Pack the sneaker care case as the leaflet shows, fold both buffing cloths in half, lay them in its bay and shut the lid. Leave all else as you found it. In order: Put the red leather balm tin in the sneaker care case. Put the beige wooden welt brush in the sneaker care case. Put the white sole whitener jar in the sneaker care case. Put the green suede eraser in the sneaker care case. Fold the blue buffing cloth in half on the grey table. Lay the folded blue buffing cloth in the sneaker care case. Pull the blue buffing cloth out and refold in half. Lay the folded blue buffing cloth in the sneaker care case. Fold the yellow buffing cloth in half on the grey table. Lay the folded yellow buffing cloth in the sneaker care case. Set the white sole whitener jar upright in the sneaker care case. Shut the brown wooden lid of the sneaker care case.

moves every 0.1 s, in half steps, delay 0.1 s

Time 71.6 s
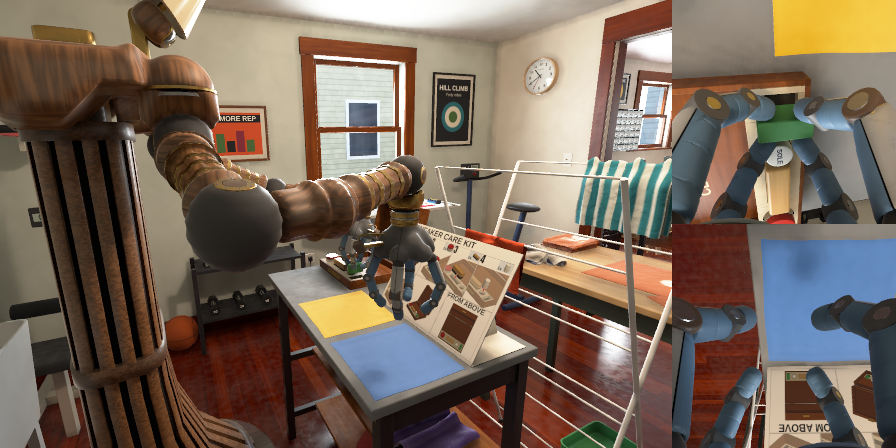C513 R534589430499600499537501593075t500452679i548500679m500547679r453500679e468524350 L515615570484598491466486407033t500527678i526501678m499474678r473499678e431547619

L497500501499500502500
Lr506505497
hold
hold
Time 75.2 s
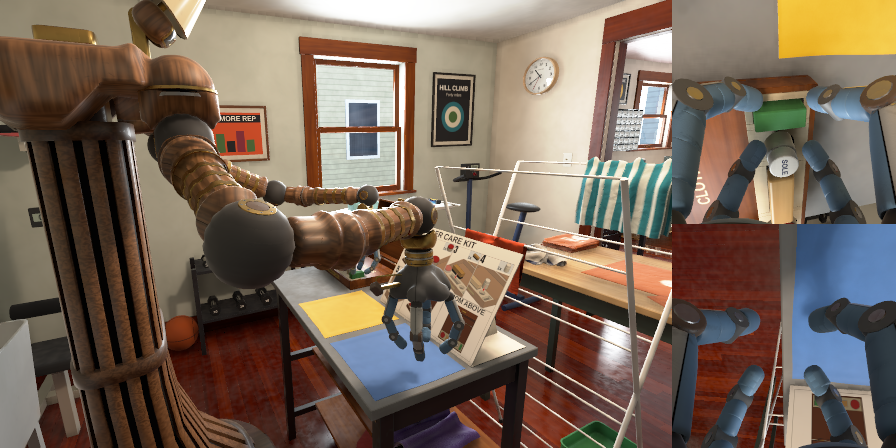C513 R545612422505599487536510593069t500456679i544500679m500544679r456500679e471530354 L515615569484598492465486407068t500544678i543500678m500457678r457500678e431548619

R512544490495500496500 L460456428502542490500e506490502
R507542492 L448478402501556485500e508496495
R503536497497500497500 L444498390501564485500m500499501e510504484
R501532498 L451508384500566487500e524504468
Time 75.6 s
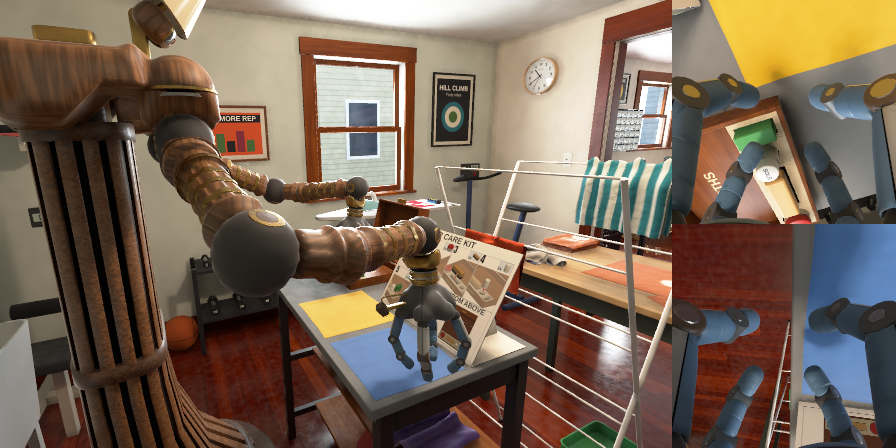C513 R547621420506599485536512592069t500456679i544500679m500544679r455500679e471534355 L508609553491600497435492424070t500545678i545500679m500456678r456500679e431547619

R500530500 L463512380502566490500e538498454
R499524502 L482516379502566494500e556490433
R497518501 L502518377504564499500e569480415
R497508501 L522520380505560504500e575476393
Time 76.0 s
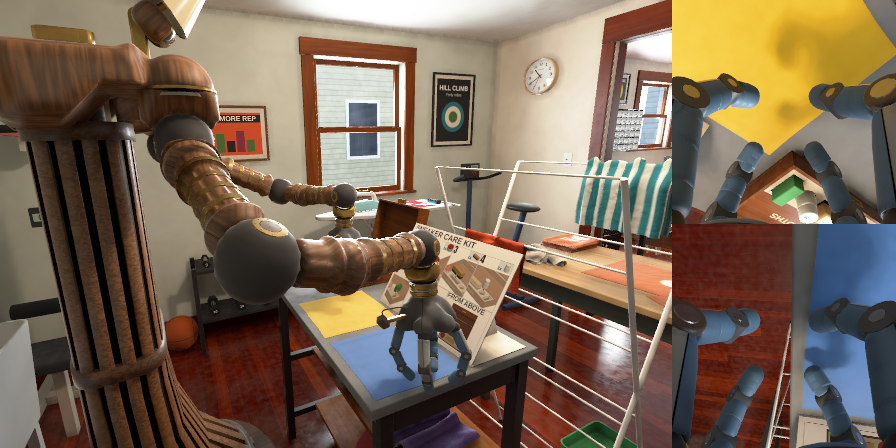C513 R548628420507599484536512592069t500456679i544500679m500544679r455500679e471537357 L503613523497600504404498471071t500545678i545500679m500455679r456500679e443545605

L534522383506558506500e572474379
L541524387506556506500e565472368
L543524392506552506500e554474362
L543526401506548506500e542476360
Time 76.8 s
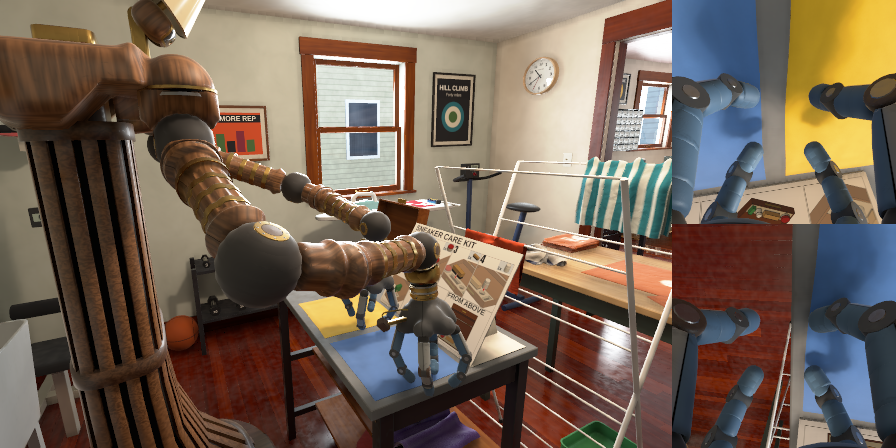C513 R548628420507599484536512592069t500456679i544500679m500544679r455500679e472537357 L518627485492598516407487535071t500545678i545500679m500455679r456500679e461538556

L499508504499500497500
hold
hold
hold
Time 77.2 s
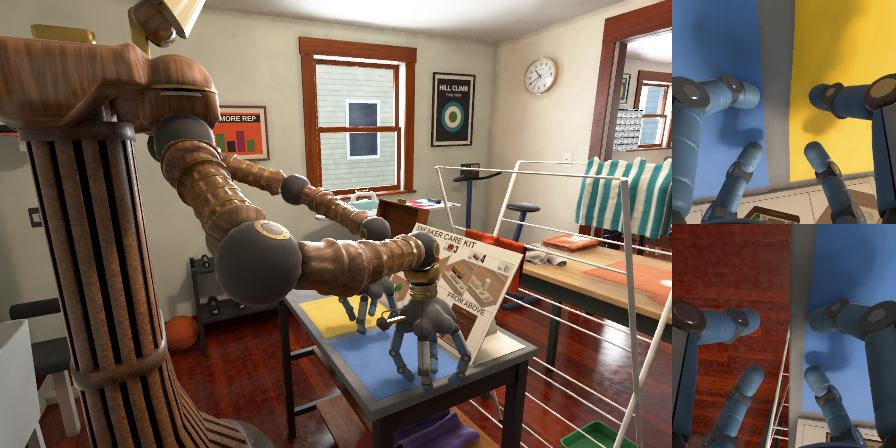C513 R548628420507598484536512592069t500456679i544500679m500544679r455500679e472537357 L518628485493598516407488535071t500545678i545500679m500455679r456500679e461539556

hold
R496500501t500495500i505500500m500505500r496500500 L497500503t500505501i506500500m500495500r494500501
R493500502t500490500i510500500m500510500r490500500 L498500506t500511501i511500500m500489500r488500501
R493500502t500485500i515500500m500515500r485500500 L496502505t500515500i516500500m500485500r484500500
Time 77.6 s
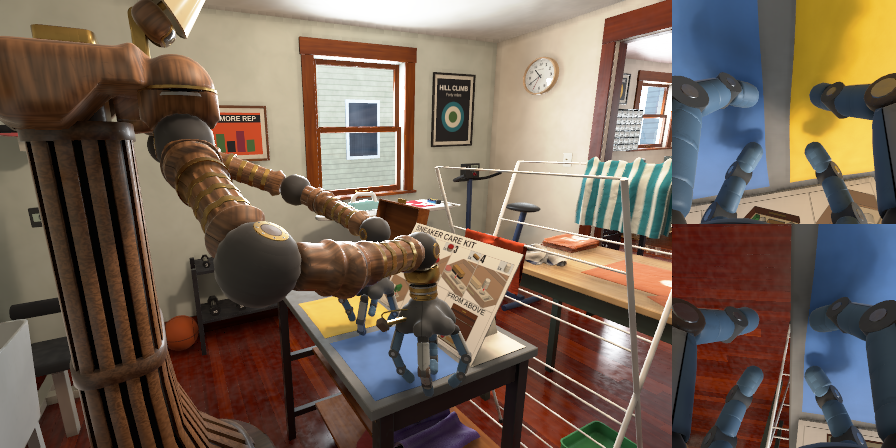C513 R547628420507599484536512592078t500451679i549500679m500549679r452500679e471538357 L518628485493599516407488535080t500550679i549500679m500450679r451500679e461539557

R496502501t500483500i517500500m500517500r483500500 L497502503500502500500t500517500i518500500m500482500r482500500
R496504501t500487500i514500500m500514500r486500500 L497504501
R497504501 L498504499
R497506501 L496506501
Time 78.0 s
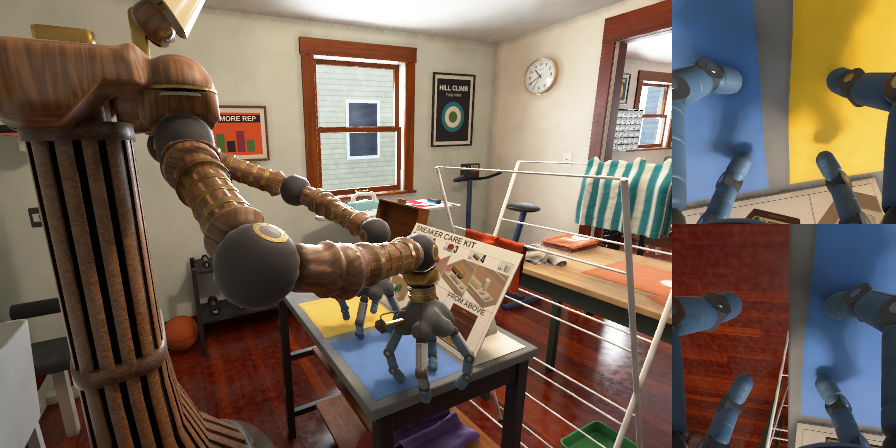C513 R547630420507598484536512592112t500434679i566500679m500566679r434500679e471538357 L518630486493598516407488536113t500566679i566500679m500434679r434500679e461539556

R497508501 L497508501
L497506501
Lm500499500
Ri502500500m501502500 Li501499500
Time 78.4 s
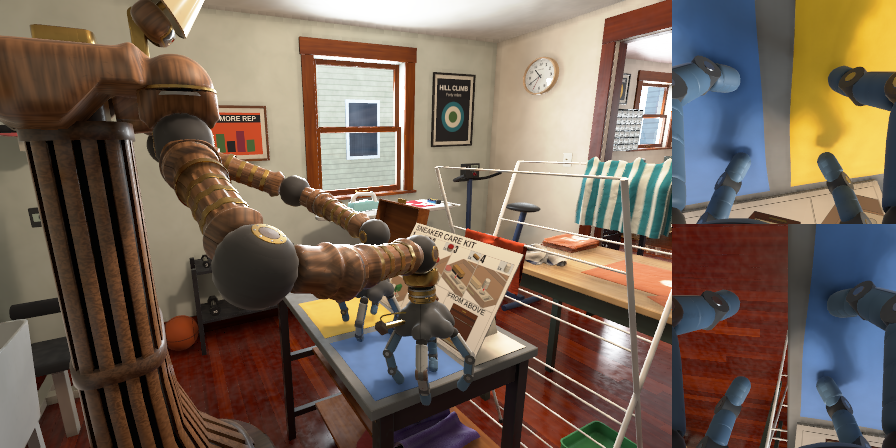C513 R547630420507599485536512592113t500433679i566500679m499566679r433500679e471539357 L518630485494599515407489536114t500567679i566501679m500433679r433500679e461540556

Ri503500500
Rt500503500i498501501m501498501r503500500 Lt500497500i498499500m501503500r503500500
R497504503t500505500i495500501m501495501r505500500 L497504501t500495499i495499500m501505500r505500499
Rt500505500 L498504499
R497504503t500505500i495501500m501495500r505500500 L499504497t500495500m501505500r505500500
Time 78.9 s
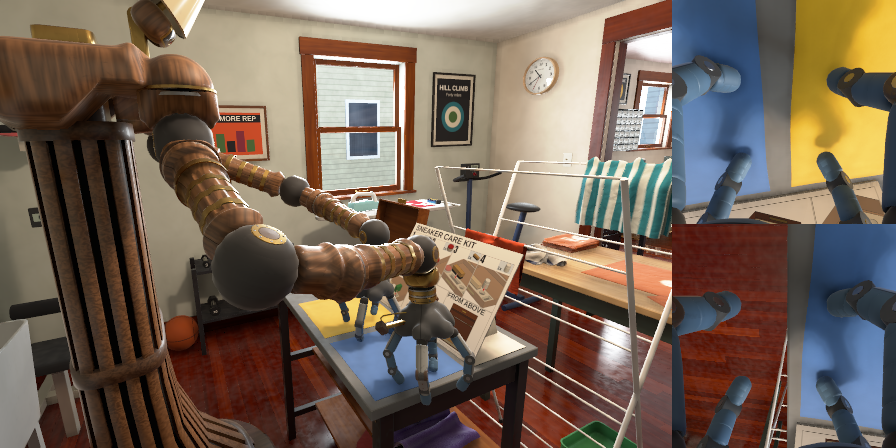C513 R547630420507599485536511592108t500437679i565498679m499564679r436500679e471539357 L518630485494599515407489536109t500563679i566501678m499434679r436500679e461540556

R494504504t500505500i495502500m502495500r505500500 L499504497t500496500i495498500m501505500r505500500
Rt500506500i495502500m502494500r506500500 L499504497t500496500m502505500
R496504505t500506500i495502500r506500500 L497504497t500495500i495498500m502505500r505500500
R496504505t500506500i495502500m502495500r506500500 L497504497r505500500
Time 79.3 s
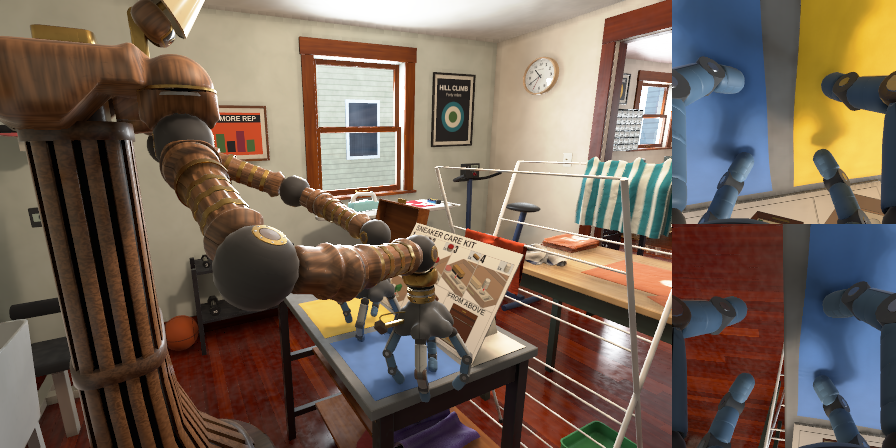C513 R546630421507599485536511592098t500443679i562498679m498561679r442500679e471539358 L519630484494599515407489536102t500558679i563502678m497437679r441500679e461540555

R496504505t500506500i495503500m502494500r506500500 L499504497t500496500i496498500m503505500
R496506505t500506500i495503500r506500500 L499504497t500496500i496497500m503505500r504500500
R496506505t500506500i495503500m502494500r506500500 L499504497t500496500m503505500r504500500
R494506504t500506500i495504500m502494500r506500500 L497504497t500496500i496497500m503505500r504500500
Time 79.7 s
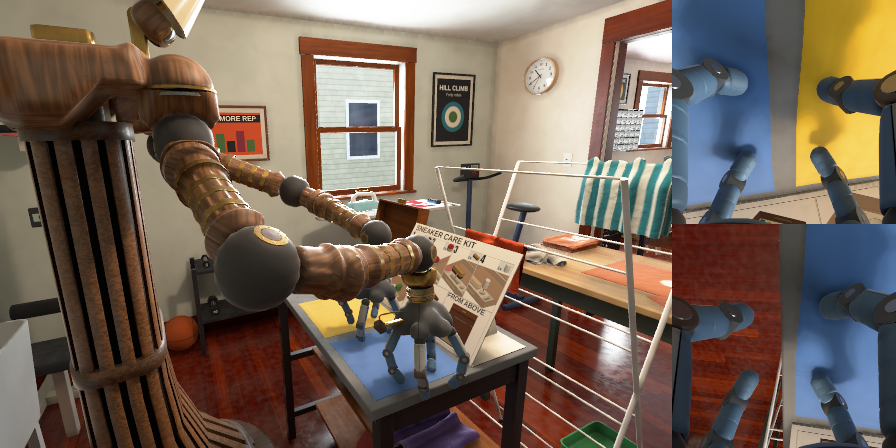C513 R546630422507599485536512592087t500451679i559496679m497557679r449500679e471539358 L519630484494599515407489536092t500553679i559503678m497441679r447500679e461540554

R494506504498502499500t500506500i495504500r506500500 L498504495t500496500i496497500r504500500
R496506505t500506500i495504500m503494500r506500500 Lt500496500m503505500r504500500
R496506505t500506500i495504500r506500500 L499504497t500496500i496497500r504500500
R494506504t500506500i495504500m503494500r506500500 L499504497t500496500i497497501m503504500r504500500
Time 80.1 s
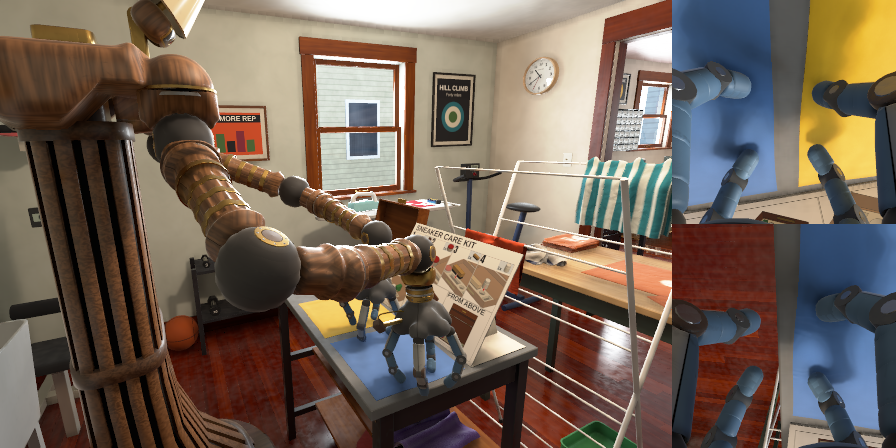C513 R546630422507599485537511592077t500457679i556496679m497554679r455500679e471540358 L519631483494599515407489536085t500548678i556503678m497444678r451500679e461540553

R494506506t500506500m503494500r506500500 L499504496t500496500i497497501m503504500r504500500
Rt500506500i495504501r506500500 L499504496t500496501i496497501m503504501r504500501
R494506504t500506500m503495500r506500500 L499506497t500496500i496496500m503504500r504500500
R494506504t500506500i495504501m503495500r506500500 L499506497t500495500i496496500m503504500r505500500
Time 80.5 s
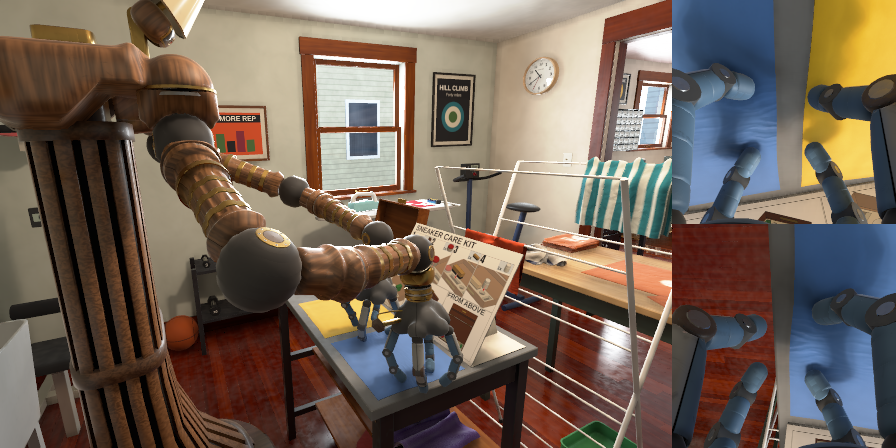C513 R545631423507599485537512592064t500465679i552496679m497549679r462500679e472540359 L520631482494599515407488536076t500543679i553504678m497448678r455500679e461540552

R496506505t500506500i495504500m503495500r506500500 L498506495t500495500i496496501m503505501r505500500
R498506506t500506499i495504500m503495500r506500499 L498506495t500495500i496496501m503504501r505500500
R498506506t500506499i495505500m503495500r506500499 L499506497t500495500i496496501m504504501r505500500
R496506505t500505500i495505500m503495500r506500500 L499506497t500495500i495496500m505505500r505500500
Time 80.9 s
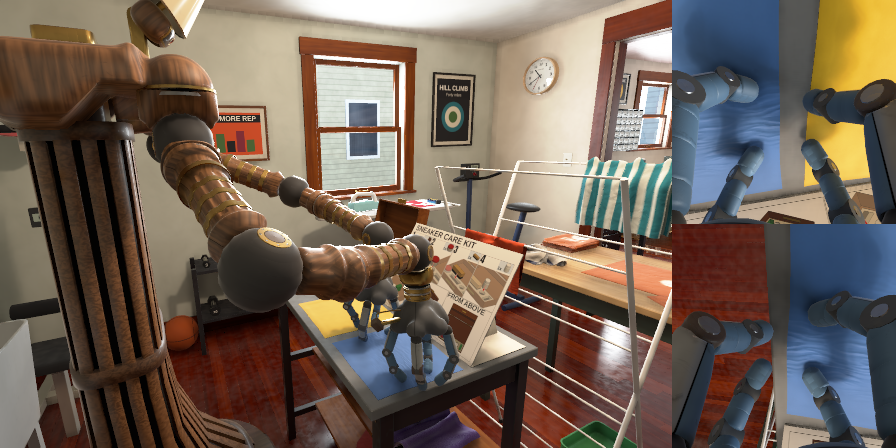C513 R545631424506599485537512592050t500474679i547495679m497543679r470500679e472540359 L520631481494599515407489536065t500536679i548505679m495452679r462500679e461540550

R494506504t500504500i495505500m503495500r505500500 L499506497t500495500i495495500m505506500r505500500
R496506505t500504500i496505500m503495500r505500500 L497506497t500495500i495495500m505506500r505500500
R496506505t500505500i496505500m503496500r506500499 L497506497t500495500i496495500r505500500
Ri496505501m503496501r505500500 L497506497t500495500i496497500m505505500r505500500
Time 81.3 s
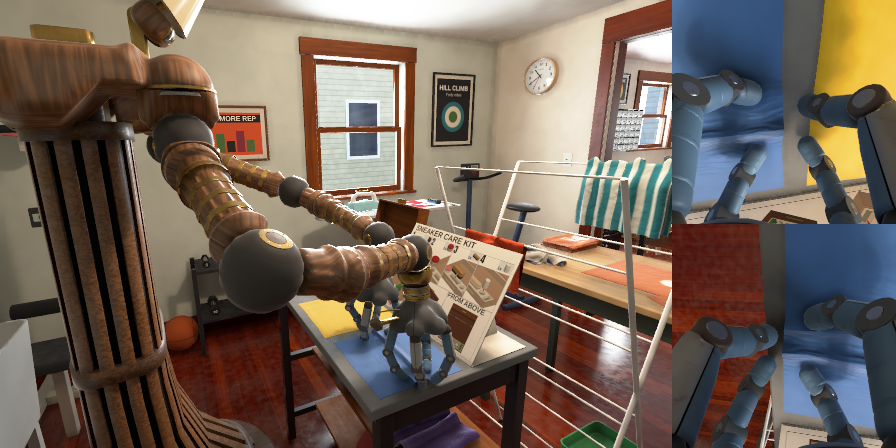C513 R545631425507599485537512592040t500479679i542495678m497538678r476500679e472541359 L521631480494599515407489536054t500530679i544503678m495456679r467500679e461540549

R495506502t500505500m503496500r505500500 L497506497t500495500i496497501m505505500r505500500
R494506504t500505500i496505501m503496500r505500500 L498506495t500495500m505505500r505500500
Rt500505500i495505500m503495500r505500500 Lt500495500i496497501m504505500r506500500
R498506506t500505500i496505500m503495500r505500500 L499506497t500495500i496496501m503504501r506500500
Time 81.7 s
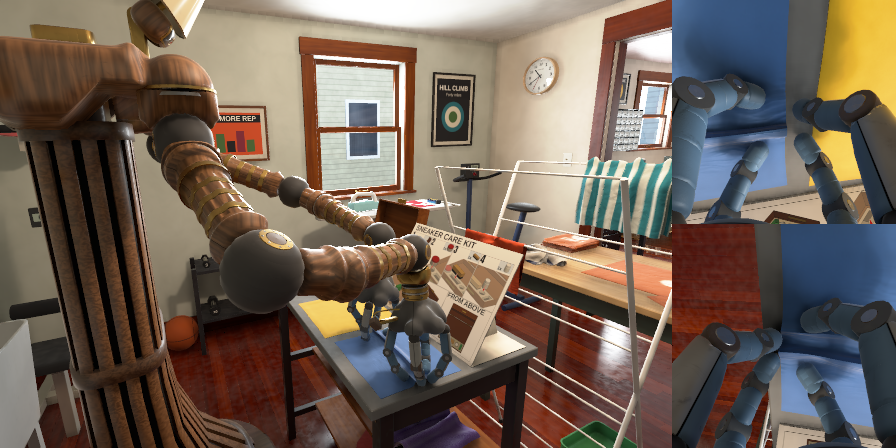C513 R544631426507599485537512592029t500485679i538495678m497534679r482500679e473541360 L521631479494599515407489536042t500523679i539504678m497462678r473500679e461540548

R498506506t500505500i496505500r505500500 L499508497t500495500i496496501m503504501r506500500
R496506505t500505500i496504501m503495501r506500500 L499508497t500495500i495495500m503505500r506500499
R494506504t500506500r506500500 L498508499t500495500i495495500m503505500r506500500
R494506504t500507499i496504501m503495500r508499499 L498508499t500495500i495495500m504505500r506500500
